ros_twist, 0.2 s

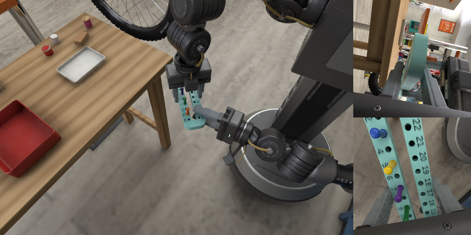R 354 -411 71, 1 0 -100, -66 75 -1, 59. L 390 -359 65, 2 -100 0, -1 0 100, 28. Camera 700 -224 612, -42 -28 -86, -50 87 -4

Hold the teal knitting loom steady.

right_twist: {linear: {x: 0.000, y: 0.000, z: 0.000}, angular: {x: 0.00, y: 0.00, z: 0.00}}
right_gripper: {position: 0.045}
left_twist: {linear: {x: 0.000, y: 0.000, z: 0.000}, angular: {x: 0.00, y: 0.00, z: 0.00}}
left_gripper: {position: 0.000}
